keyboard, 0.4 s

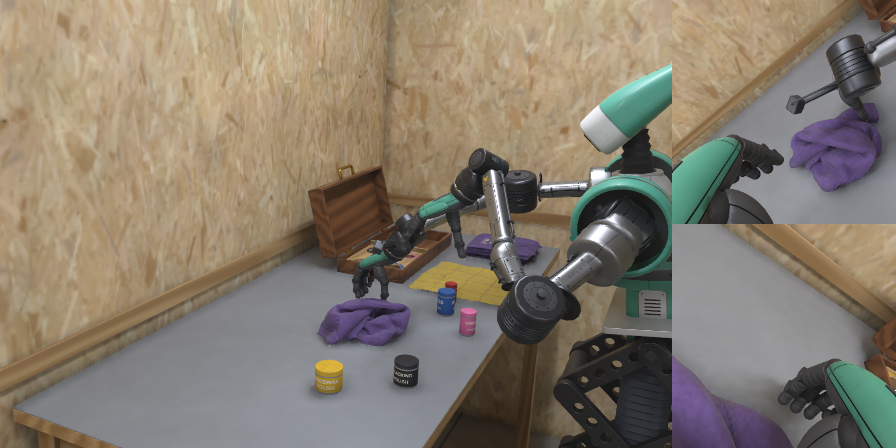R 105 649 1670, 1 100 -1, -74 1 67, 62, tips 15 8 125, 21 85 126, 4 85 125, -12 86 122, -27 88 109. L 224 442 1430, 0 100 0, 89 0 -46, 96, tips 15 12 123, 21 -106 124, 4 -106 125, -12 -107 122, -28 -104 102. Base. Camera 690, 1 26 96, 100 -2 0

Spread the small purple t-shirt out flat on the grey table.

R> f10 x1
